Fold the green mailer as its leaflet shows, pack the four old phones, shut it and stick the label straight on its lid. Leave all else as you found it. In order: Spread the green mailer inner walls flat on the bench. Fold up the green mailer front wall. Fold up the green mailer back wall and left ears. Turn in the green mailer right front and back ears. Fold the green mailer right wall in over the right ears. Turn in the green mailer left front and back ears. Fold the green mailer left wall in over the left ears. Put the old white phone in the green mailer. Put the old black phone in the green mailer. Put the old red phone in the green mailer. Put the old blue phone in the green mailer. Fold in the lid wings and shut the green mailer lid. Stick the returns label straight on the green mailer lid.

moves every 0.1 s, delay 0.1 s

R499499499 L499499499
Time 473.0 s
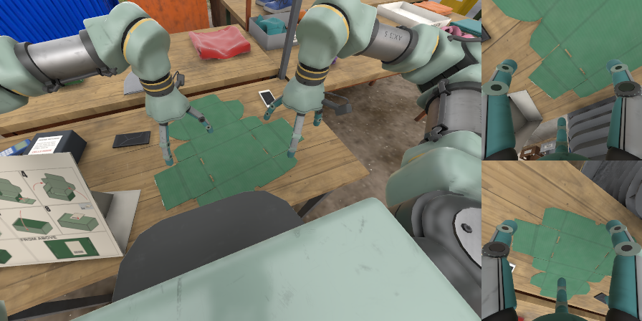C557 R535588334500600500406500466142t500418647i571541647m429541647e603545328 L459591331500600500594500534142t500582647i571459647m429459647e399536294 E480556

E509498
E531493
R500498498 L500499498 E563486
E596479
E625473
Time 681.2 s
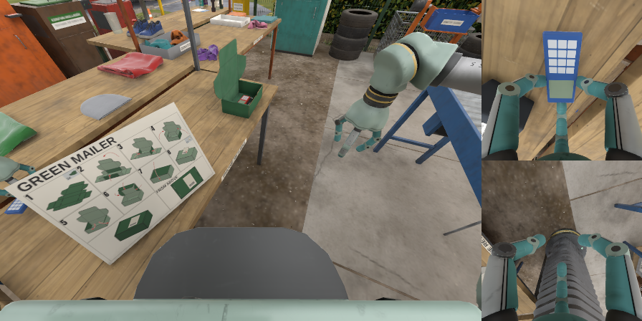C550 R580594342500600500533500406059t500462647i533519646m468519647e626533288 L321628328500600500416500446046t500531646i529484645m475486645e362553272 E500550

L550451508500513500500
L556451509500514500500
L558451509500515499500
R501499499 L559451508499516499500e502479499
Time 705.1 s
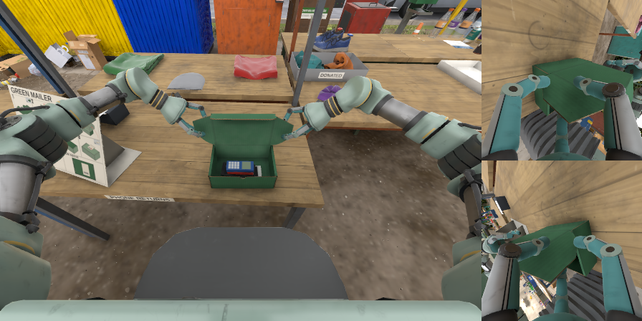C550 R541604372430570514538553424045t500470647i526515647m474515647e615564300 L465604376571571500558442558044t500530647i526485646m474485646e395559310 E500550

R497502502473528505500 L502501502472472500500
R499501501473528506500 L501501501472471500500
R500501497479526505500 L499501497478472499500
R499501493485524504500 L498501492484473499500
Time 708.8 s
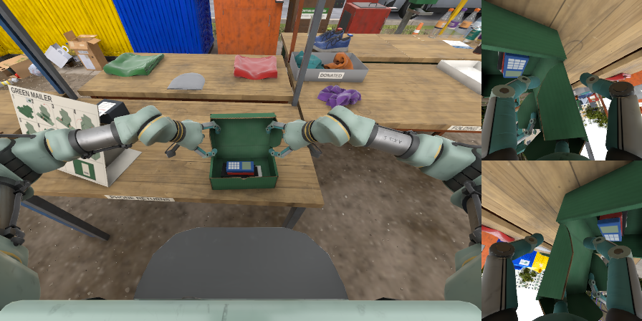C550 R532608364455570555417490444074t500456647i536535647m463517647e619568295 L472607365546570554419509557074t500544647i537465646m463482646e383565300 E500550

R512495505514462489500i500485501m500505500 L488495505514538511500i499515502m499496501e494480497
R510495506516463488500i497485501 L490495506516537512500i496517502m502497501e498485500
R508495505519462486500m501502500 L493495505519538513500
R505495502523460485500 L495495502523540515500
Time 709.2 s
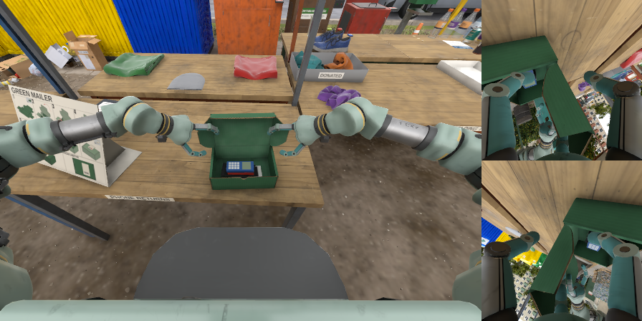C550 R536607366442569543450511414081t500452647i543527647m458523647e622562293 L469606366559570541452489587083t500548647i543471647m457477647e379558298 E500550

R508496493523465486500 L491495493523536513500i499502500
R516497481517475491500 L484497481517525509500
R523492472509487495500 L477492472509513505500
R523482470 L477482470
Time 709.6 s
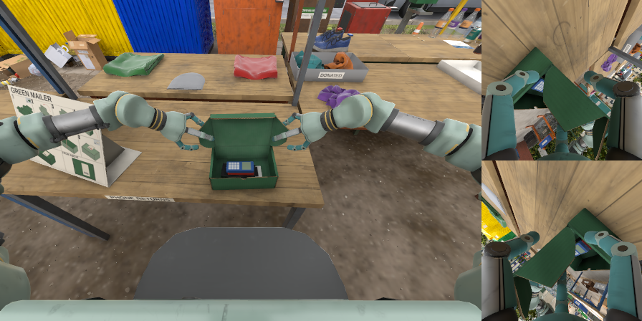C550 R540606364437570535492539408080t500452647i542525647m459524647e624560291 L465605365564570533494462592080t500548647i542476647m458476647e377557295 E500550

R518468476499500500500 L482468476499500500500
R511457485496502501500 L489457486496497499500
R501453498493502501500 L499454498493498499500
R490455511491500500500 L510455511492500500500
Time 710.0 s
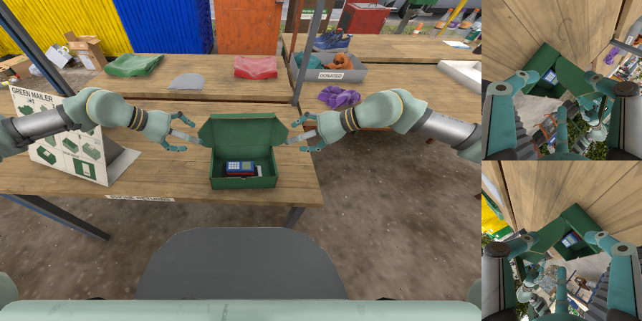C550 R547597357437570534495540408080t500452647i542525647m459524647e630556284 L458596357564570532497461592080t500548647i542476647m458476647e371553288 E500550

R480460520491498499500 L519460520491502501500
R475463525491497498500 L524463525491503502500e535474538
R474465526491496497500 L526465526491504503500
R474465526491496497500 L527465525491504503500
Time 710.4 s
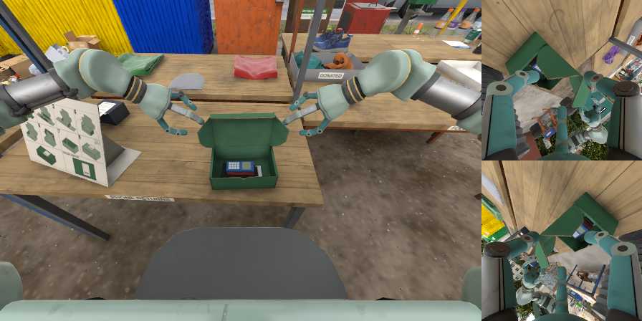C550 R541582362437573525496530405080t500452647i542525647m459524647e623548293 L463582362564573524498471596080t500548647i541476647m458476647e378545296 E500550

R478471519492497498500 L522470519493503502500
R487482510 L513482510496502501500
R495492503
L500498499
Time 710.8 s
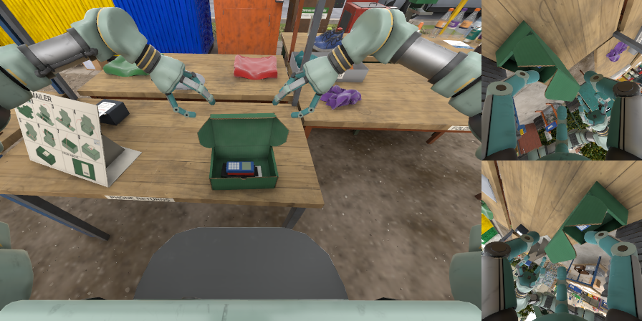C550 R534572369438577515501520402080t500452647i542525647m459524647e611540303 L471572369562577514503480598080t500548647i541476647m458476647e390536306 E500550

hold
hold
R496510501501498500500 L506510499500498500500
R492520503501496500500 L510520498500496500500
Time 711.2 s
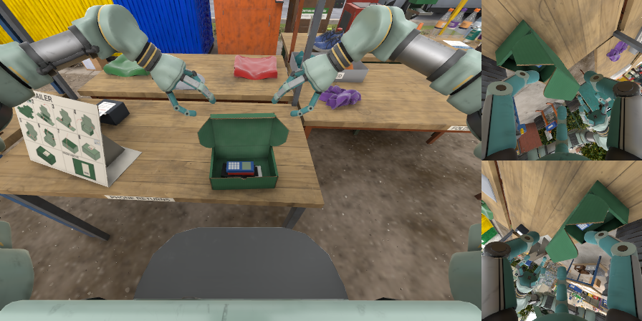C550 R534572369438577515501520402080t500452647i542525647m459524647e611540304 L471572370562577514503480598080t500548647i541476647m458476647e391536307 E500550

R493525503 L510525497500496500500
R496522501500498500500 L505521498
R499517495 L501517495500499500500
R500514490 L500515490
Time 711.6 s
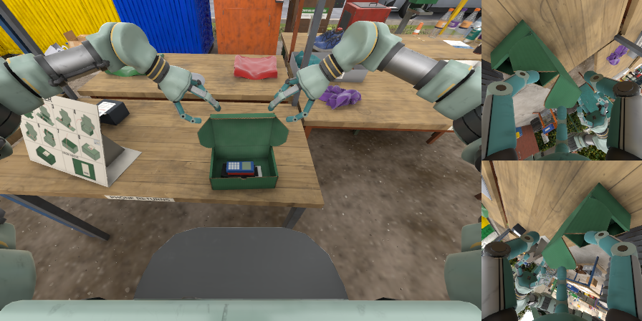C550 R532580371438577513504520402080t500452647i542525647m459524647e609544305 L474579369562577516500480598080t500548647i541476647m458476647e391540307 E500550

R501512486 L500513486
R501512484 L501513484
R497512485 L503514485i504500501
R493511487 L506514487i507500501
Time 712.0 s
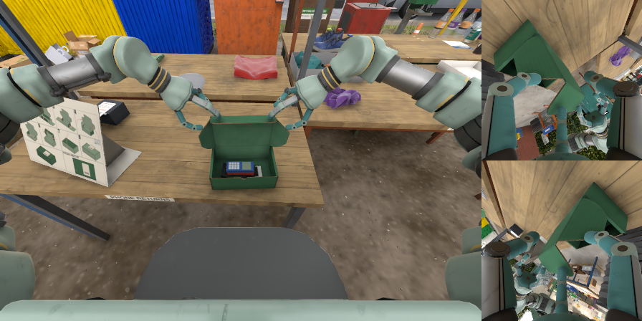C550 R532585367437577513505521402080t500452647i542524647m458524647e613548304 L474584365561577516499480598076t500548647i535476646m458476647e388543306 E500550

R488510489 L511511490
R485507490 L514507491
R483505489 L516505490i500499500
R484505489 L515505489
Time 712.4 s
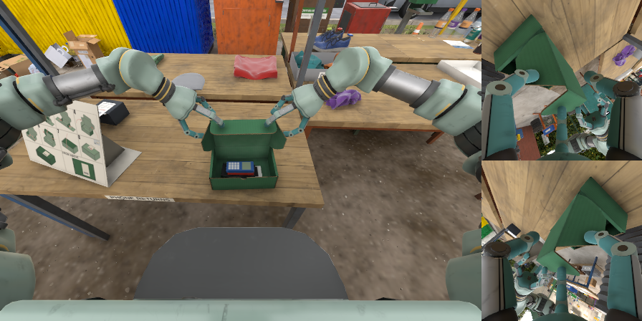C550 R528588363437577513504520402080t500452647i542524647m458524647e613549303 L477588362561577516499480598081t500548647i543476647m458476647e388545305 E500550

R488507487502499500500i499499500 L512507487502501500500i498500500
R493509485503497500500e503505498 L508509485503503500500
R496511484503496500500i498499500e505504496 L504511484504504500500i497499500
R498511484504495499500 L503512483503505501500i497499500
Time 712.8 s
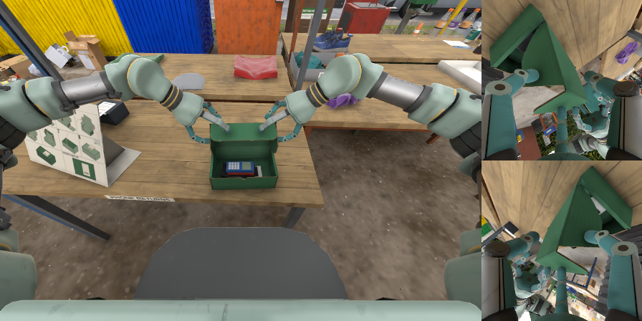C550 R524591359438577514506522403080t500452647i543524647m458524647e613551303 L481591358561577517501478598081t500548647i543477646m458476647e388546306 E500550

R498512484504495498500 L502512484503505502500i497499500
R498512484504495497500 L502512484503505503500i497499500
R498513485504495498500i497501500 L502513485504505503500i497499500
R499513485504495498500 L502513486504505502500i497499500m501500499e500502500
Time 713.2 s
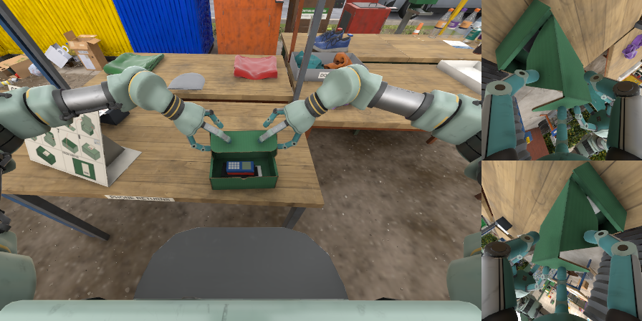C550 R523595354438578513512526404080t500452647i542523646m458524647e615551302 L482595353561578516507475596080t500548647i542476646m458476647e387547305 E500550

R499514486504496498500 L502514486504504502500
R499514487504496498500 L502514487504503502500i497499500
R500516488505497498500 L500516488505502502500
R502516490506498498500i498501500 L498516491506502502500
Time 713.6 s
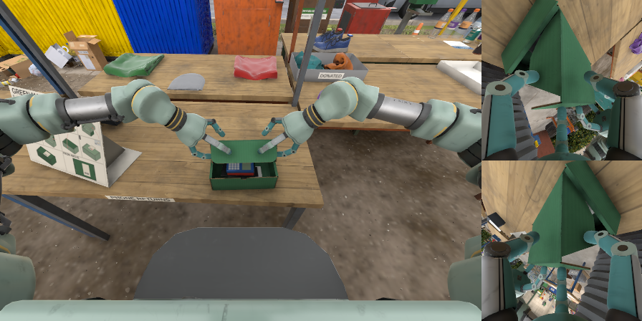C550 R523602349440579514519531407080t500452647i541523646m458524647e617554300 L483602348559579517514469594080t500548647i542476646m458476646e386549304 E500550

R505517494507499498500m501499499 L495516494507502503500i497500501
R508517497508499497500 L492516497508502504500
R510516499507498496500i501500500m502499499 L491516499507502505500m503500501
R509516500506497495500m503500500 L491516499505502506500i501501500
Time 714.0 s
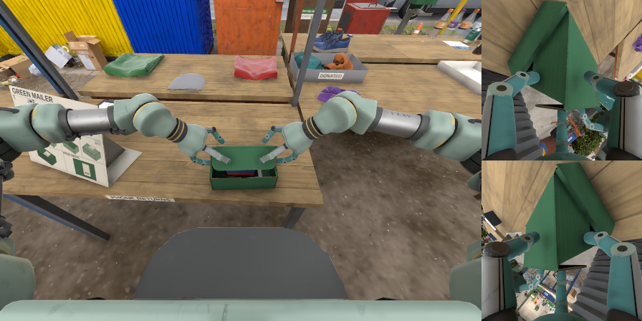C550 R525608347442579519522537410080t500452647i540524646m457524646e618556298 L481607346557579521517463591080t500548647i539475647m457476646e385551303 E500550

R507516499503497493500 L493517498502503507500
R504518498501497492500 L496518498500503507500i502500499
R502518496500498493500 L499518496500502506500m503501500
R500517495m503499501 L500517494499501504500i501500500m504502500
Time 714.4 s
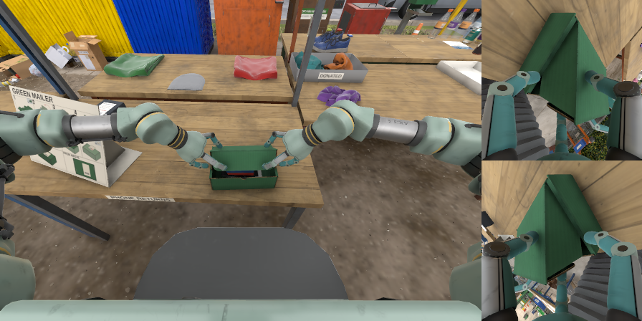C550 R527614347447582521528540413081t500451647i541524646m458525646e618557298 L478614346552582523523461589081t500549647i540476647m457474647e385552304 E500550

R500512495499500498500t500502500 L500512495t500498500
R499506496m502497500 L500506497499500501500t500497500i496503500m503504499
Rt500503500 Lt500493500i492505499m505506499
Rm501497500
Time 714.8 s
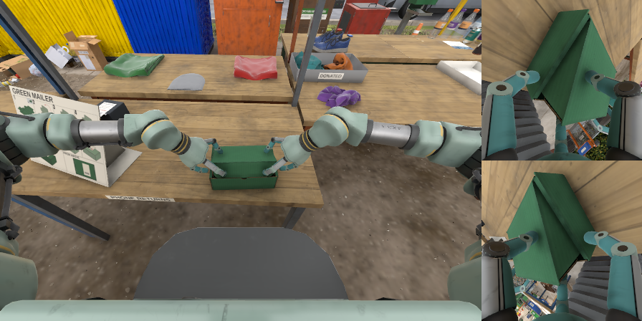C550 R528618346450584520530539413080t500451647i541524646m459525647e618559299 L478618345549584522525462589080t500549647i540477647m460474647e386554305 E500550

Lt500495499
Rt500503500m500497500 Lt500497499i501500500m502504499
Rt500503500 Lt500498500i503499501m500503500
R500501498t500504500 L500501498t500499501i504498501m499503500
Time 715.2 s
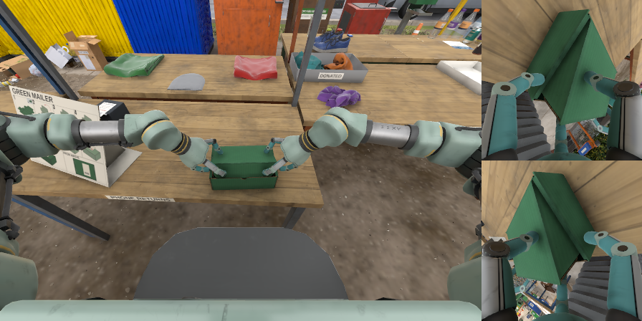C550 R528618346450584520530539413080t500451647i541524646m460524647e617559299 L478618345549584522525462589074t500548646i535480646m460475646e386554305 E500550

R500505496 L500505495i503498500m498502500
R500509493 L500508493t500499500i502498500
R500510491 L500510491t500500499i502499500m499501500
R500510490 L500510491
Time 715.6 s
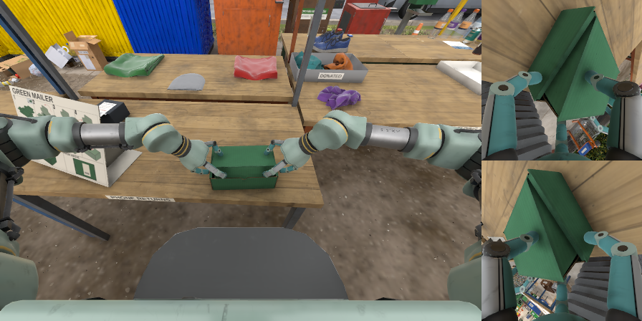C550 R528621344450584520530539413080t500451647i541524646m459524647e618560298 L478621343549584522525462589079t500549647i538478646m458476647e386555304 E500550

R500510490 L500509491t500499500i501499500
R500509491t500505499m500500499 L500508491t500498500i503498500
R500509492m499501500 L500508492t500497500e501502501
R500507493m499502500 L501507493t500497500i502499500e503503502
